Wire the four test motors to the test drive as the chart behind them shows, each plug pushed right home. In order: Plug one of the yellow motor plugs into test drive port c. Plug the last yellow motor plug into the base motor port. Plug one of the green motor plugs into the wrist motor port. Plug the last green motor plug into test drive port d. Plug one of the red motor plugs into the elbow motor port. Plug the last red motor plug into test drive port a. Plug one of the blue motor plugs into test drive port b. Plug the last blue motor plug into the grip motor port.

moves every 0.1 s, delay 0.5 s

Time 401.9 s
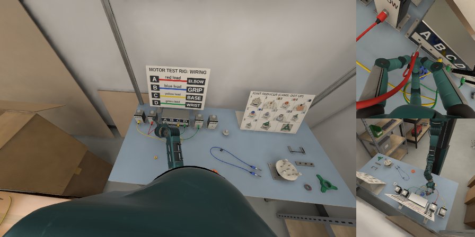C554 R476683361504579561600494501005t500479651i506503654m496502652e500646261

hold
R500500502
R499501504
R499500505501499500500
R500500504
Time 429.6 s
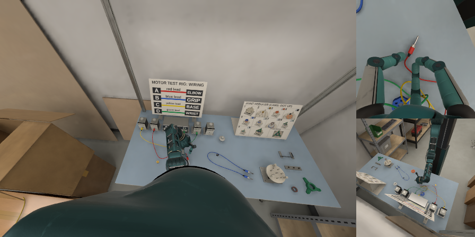C554 R511714325511590459405498470017t500465653i507504653m493504652e497638282

hold
R500502500
Rt500499500
hold
Rt500503500i497498500m501499501
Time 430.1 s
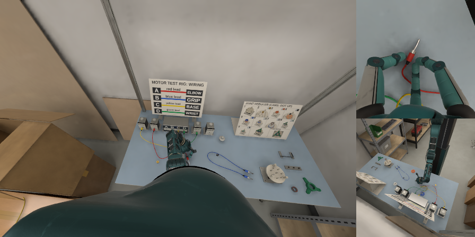C554 R512722321511591460405498469017t500465653i507504653m493504652e497639282

R500500499t500505500m502499501
R501499498
R501502498t500505500m502499500
R501505498t500505500i496498498
R500506499t500505500
R500506499t500505500
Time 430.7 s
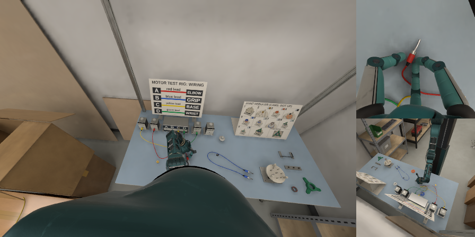C554 R513723322512591460405499469016t500467652i508504654m494503652e497638283

Rt500505500
Rt500505500
R499506498t500505500
Rt500506498i489494494m507496496
Rt500517493i476486483m519489486
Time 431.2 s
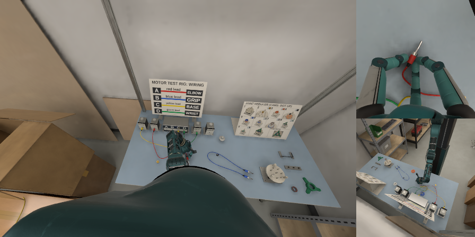C554 R513724322512591460405499469011t500473652i508505654m496502652e497638283

Rt500526486i466480470m530483473
Rt500527485i464479466m532481469
hold
R499505497m532482470
hold
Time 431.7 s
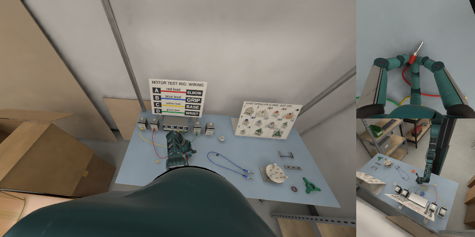C554 R513724322513591460405500469008t500476653i507504654m496502652e497638284

hold
R499504497
R499495498
R499484498
R499476499t500522488i467481470m530483473
R500476499t500518491i471484476m525485479
R500485499t500520490i469482473m528484476
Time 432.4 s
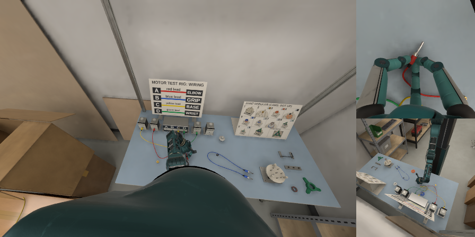C554 R513724322512591460405500469005t500479651i506503653m496502651e497638283

Ri470482474m527484477
Rt500517492i473484478m524486481
R500500501
R500499498500501500500
R502496489500508499500
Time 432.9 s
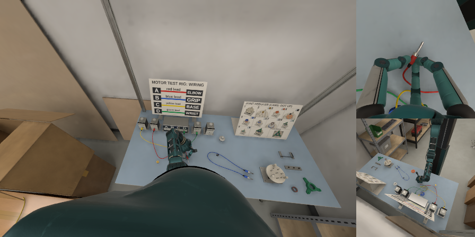C554 R513716321511591460405499469005t500479651i506503653m496502651e498641277

R502494478501516499500
R498493475503522500500
R491493476507524501500t500518491i471483476m526485479
R484493480513524503500t500521489i469482472m529483475
R480493483517522505500t500523487i466480468m531482471
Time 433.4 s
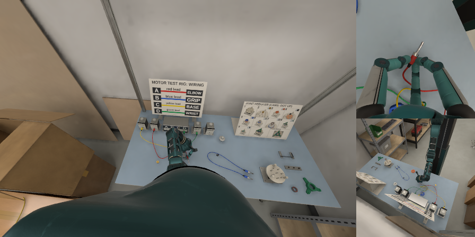C554 R513715321511591460405498470005t500479651i506503654m496502652e498641276

R480494488520520507500t500525487i465480467m532481470
R482495492521519509500
R484495496519520510500t500524487
R485496498517521511500
R486497500514522512500t500519491i470483475m527484477
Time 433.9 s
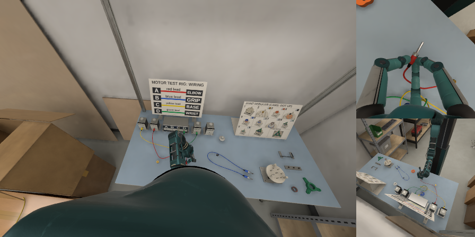C554 R509711310496595469400498506005t500479651i506503653m496502652e501645264

R486498500512524513500t500516493i473484479m524486481
R486498500509525514500i473484478
R487498499506525514500t500517492
R488498500503526514500
R488498501501526515500
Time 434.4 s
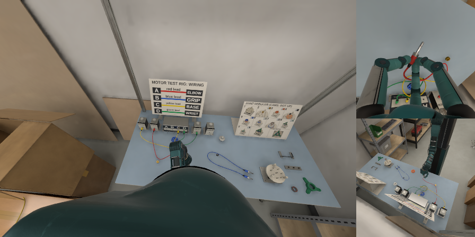C554 R500708307477597508410476537004t500480651i506503653m496502652e503648244

R488498501499526515500
R489498501498525514500
R489498502496525514500
R489498504494525515500
R489498506492525514500
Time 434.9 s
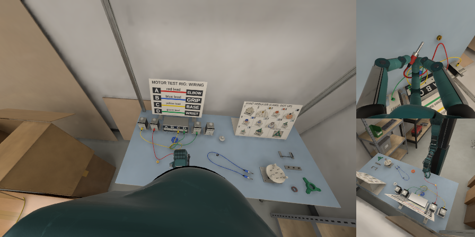C554 R492707308465587535443450565005t500479651i506503654m496502652e503648233

R488498509490524514500t500520490i470483474m527484477
R487498512488523513500t500522488i467481470m530483473
R489498512487521512500t500525486i465480466m533481469
R493498508491513508500
hold
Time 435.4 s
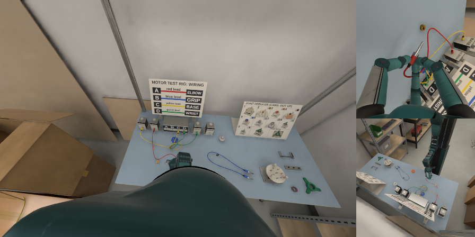C554 R486706309463580548492446584005t500479651i506503654m496502652e502647231

Rt500522489i467481470m530482473
Rt500516492i473484478m524486480
R500500500499501501500
R498498503495506503500
R496495506490511505500
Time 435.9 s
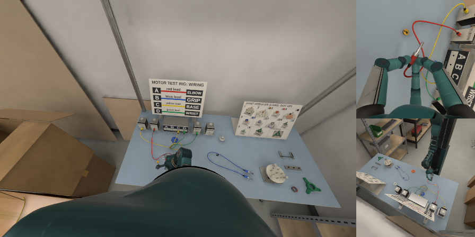C554 R481705314465582546534466587004t500480651i506503653m496502652e503648237

R495492509486515506500
R494491511484518506500t500518491i471483476m526485478
R493492513483520506500
R493492515485521505500t500517492i473484478m525486480
R491491519490524503500
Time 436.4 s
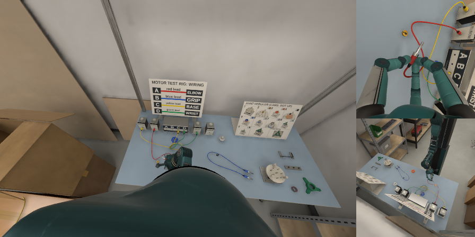C554 R480704315464582545538469587005t500479651i506503654m496502652e503648239

R489491522495527502500
R489493526499529501500t500518491i471483476m526485478
R492494529500529500500t500521489i469482472m529483475
R495498532501529500500t500523487i466480468m531482471
R498501535501528501500t500524486i465480466m533481469
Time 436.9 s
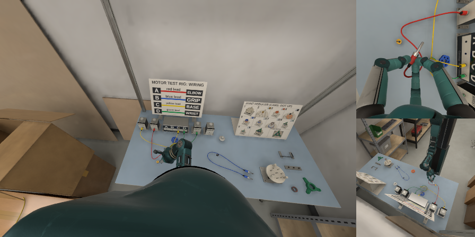C554 R477701320469589532567497574005t500479651i506503654m496502652e503648249

R500506538501526500500t500524487
R502509540501522500500
R503516539501516500500
R504521537501509500500
R504525532501504500500
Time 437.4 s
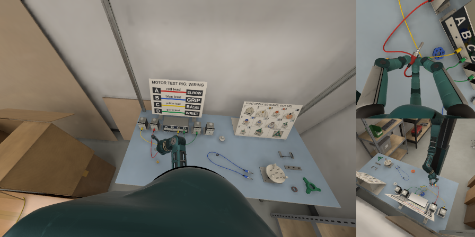C554 R473697334486591539594500533005t500479651i506503653m496502652e502648252

R504526525
R503523517
R502518512500500499500
R501510506
hold
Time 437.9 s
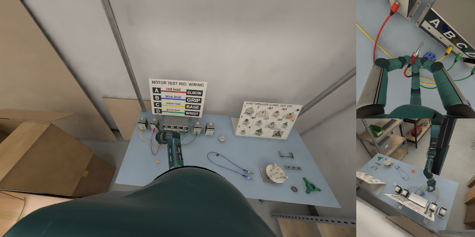C554 R473704354499591542600501499004t500480650i506503653m496502652e500645264

Rt500521489i467481470m530482473
Rt500516492i473484478m525486480
R500500500
R500500502
R500500505
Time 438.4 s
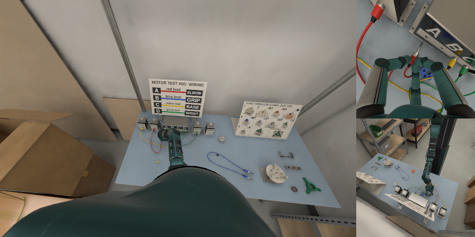C554 R474714363501591542600500498004t500480650i506503653m496502652e499641276

R500500507500501501500
R501500507
R501500505500500500500
R501499505
R500500504
R501500505
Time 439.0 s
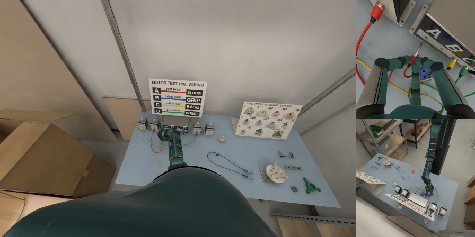C554 R474714364501591542600500498005t500479651i506503654m496502652e499641277

R501499506
R501498507
R501499509
R501499511
R501499515t500518491i471484476m526485478
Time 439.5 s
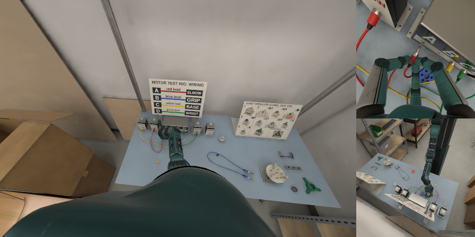C554 R475714367500591543600501497005t500479651i506503654m496502652e499640280

R501500517t500520490i469482473m529483475
R501500514t500523488i466480469m532482471
R501499514t500524487i465480467m533481469
R501500512506501499500
R501499511510501499500
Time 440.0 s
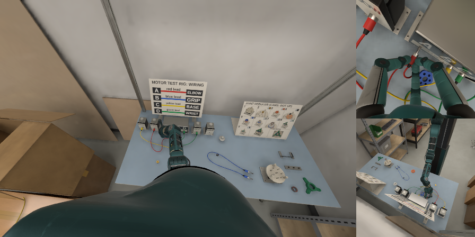C554 R475714370500591542600501498005t500480651i506503653m496503652e499637285

R500500510512501499500
R500500509512501499500
R500500506511500499500
R500500506510500498500
R500499508506500499500
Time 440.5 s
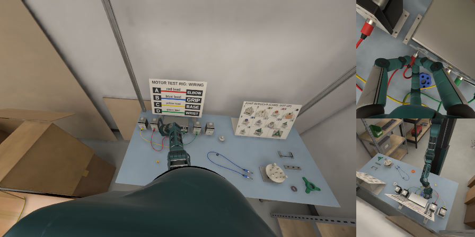C553 R475715374500590543600501498004t500480650i505503653m495503652e498635290

R501498511501500500500
R501498513499499500500
R501498514
R500499512501501500500
R499499511502503500500
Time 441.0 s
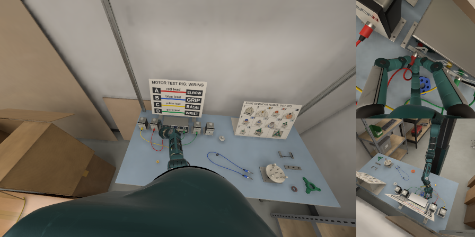C554 R475715374501582558600500498004t500480650i505503653m495503652e498639281

R500498510
R501499510502498499500
R501499510
R500499509501500500500
R500499506502502500500
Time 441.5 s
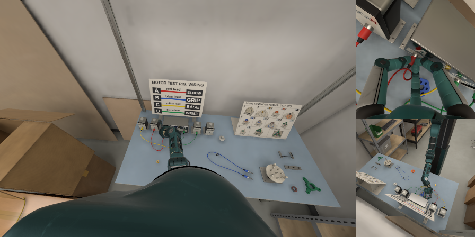C554 R475715375501583556600500498004t500480650i505503653m495503652e499638284

R499499502
R499500500
R499500499
hold
Rt500521489i468481470m531482472
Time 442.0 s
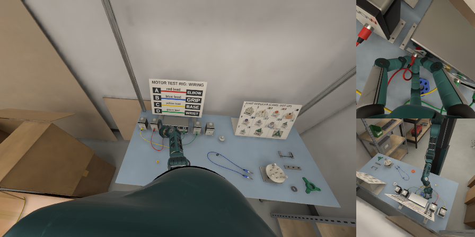C553 R475715375501583556600500498004t500480650i505503653m495503652e499638284

Rt500516493i473485478m525486480
hold
Rt500498499i491495493m508495495
Rt500487499i500500498m499500499
Rt500490497
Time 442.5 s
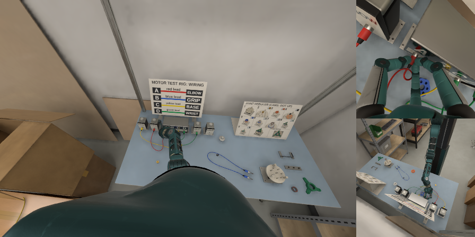C554 R475714374502582558600500497004t500480650i505503653m495503652e499639281

Rt500489497
R499500499t500493501
Rt500497503m501499499
Rt500500504m502499499
Rt500502502m503498498
Rm504498498
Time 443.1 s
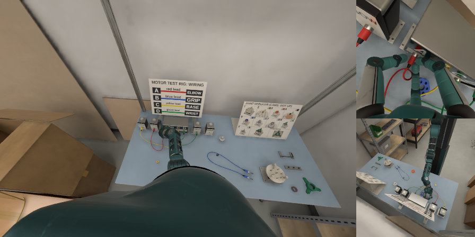C554 R475714374502582558600500497014t500470649i508504653m494504652e498639281

Rm505497497
Rm506497497
hold
Rm506496496
R499498499
R500488491500502500500
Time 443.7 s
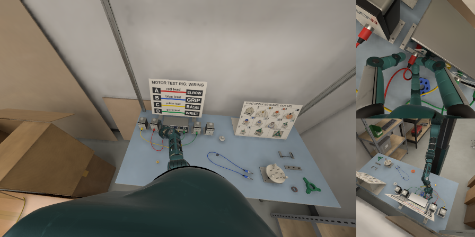C554 R475714374502582558600500497016t500467652i508504653m494503651e499639280

R502476482500505500500m504498497
R508466475500510500500t500499501m501500500
R514461472500514500500m499500501
R526465470500517500500
R539474470500520500500
R550485472499522499500
R554493473499523499500
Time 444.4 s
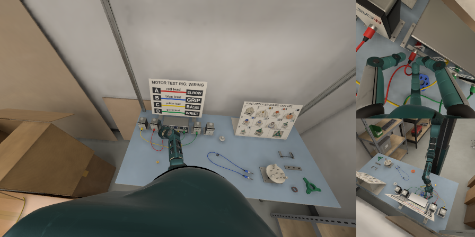C554 R476710370503582557600500494015t500467652i508505653m496502650e499642273

R556497474500525500500
R556497475500526500500
R556497475500526499500
R556497475500527499500
R556498475500528499500
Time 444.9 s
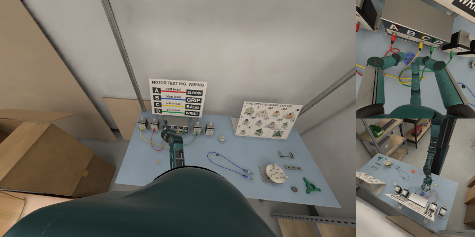C554 R492694355520582553593500464017t500466653i508505653m494503651e502648252

R556497476500528499500
R557497476499528499500
R557497476499528499500
R557497476500528499500
R557498475500527499500
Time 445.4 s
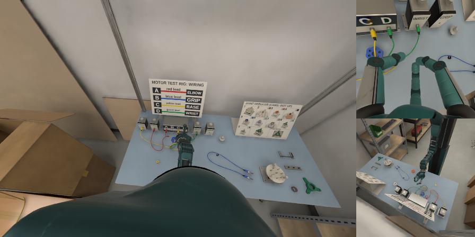C554 R521693342541583539569500427017t500466653i508505653m494503651e503648241

R557498475500526499500
R558497475499526499500
R558497476499525500500
R558497476500524500500
R557497475500522499500
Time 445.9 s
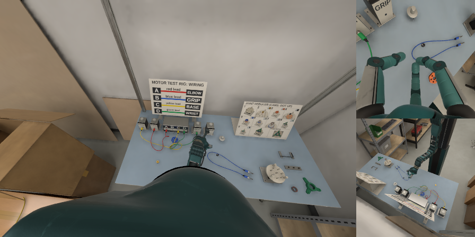C554 R550691328554583515526500404017t500466653i508505653m494503651e502648241

R557497475499520499500
R554497476499517499500
R549497479500514499500
R540498482500510500500
R531498486500505500500
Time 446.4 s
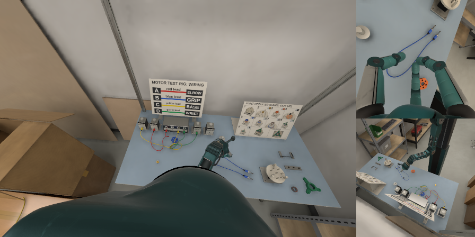C554 R579690315555583490482500402017t500466653i508505653m494503651e507648249

R518499492500502499500
R507499497
hold
hold
hold
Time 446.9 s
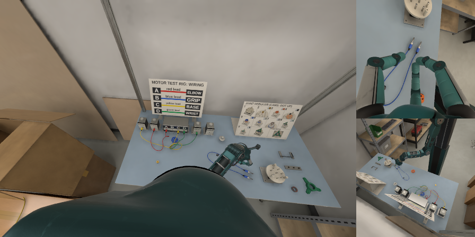C554 R605689303550583475455500410017t500466653i508505653m494503651e519645258

R500504500e500505500
R500512500e500512500
R500520500e500519500
R500526500e500522500
R500527500e500522500
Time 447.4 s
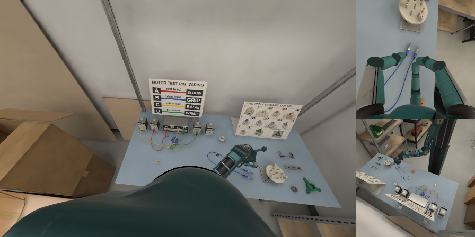C554 R609688301550583474454500411017t500466653i508505653m494503651e522645259

R500523500e500521500
R500521500e500521500
R500520500e500521500
R500521500e500521500
R500518500e500521500
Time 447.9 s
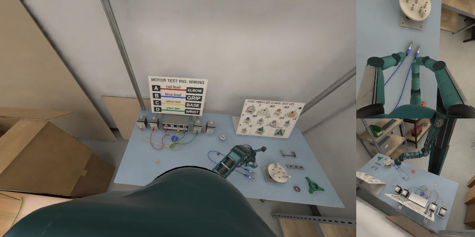C554 R609689301550583474454500411017t500466653i508505653m494503651e522645259

R500512500e501519500
hold
hold
hold
R499501500
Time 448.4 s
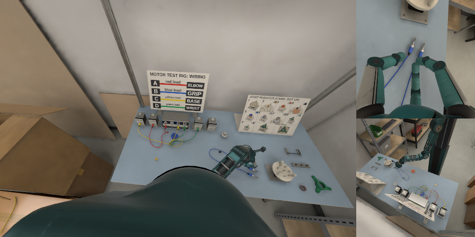C554 R609690301550583474454500411017t500466653i508505653m494503651e522645259

hold
R502504499500499500500
R509510495500497500500
R514516491500496501500
R516520490500495501500
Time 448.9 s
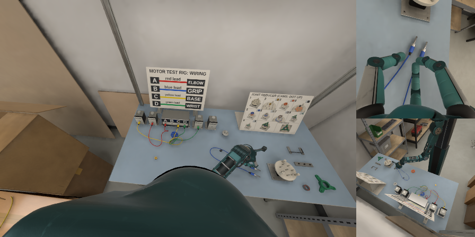C554 R609688301550583474454500411017t500466653i508505653m494503651e522645259

R514520493500495500500
R509517495500496500500
R505514497
R503512498
R502509499
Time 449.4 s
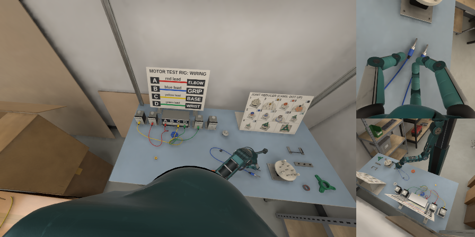C554 R613693299550583476458499409017t500466653i508505653m494503651e523644258

hold
hold
R500501500t500502500i498499500m499500501
Rt500505500i496497500m502499502
R501504500t500505500m502499501
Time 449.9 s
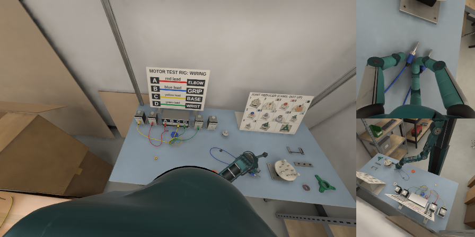C554 R617701297551583478462499408017t500466653i508505653m494503651e526644258

R501506500t500505500
R500507500500500500500t500505500
R500508499t500505500
Rt500506500
Rt500506500
R499508498t500501500i494497497
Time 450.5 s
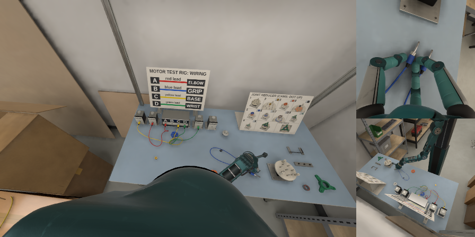C554 R618701298552583478462500408013t500470652i509505655m496502652e527643258

Rt500511495i481489488m513493491
Rt500521489i469482475m525486479
Rt500529484i462478464m532482469
Rt500526486i463479465m531482470
Rm531482471
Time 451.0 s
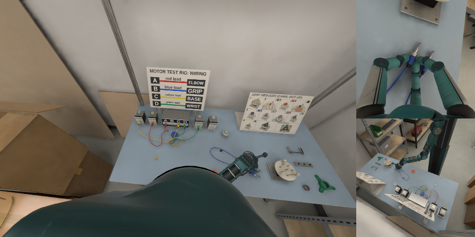C554 R618701298553582479462501407010t500475653i509505655m496502652e527643258

hold
hold
hold
R499505498
R498495498
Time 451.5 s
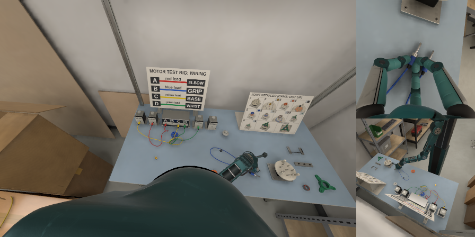C554 R618702298552583479462501408005t500478651i506504654m497501651e527643258

R498482498
R499469500t500522489i466481470m529483474
R496466501t500516492i472484477m523487481
R492468503
R491472505t500519491i469482474m526485478
R494483504t500522489i466481470m529483474
Rt500521489i468481471m528484475
R500500500t500516492i472484477m524486481
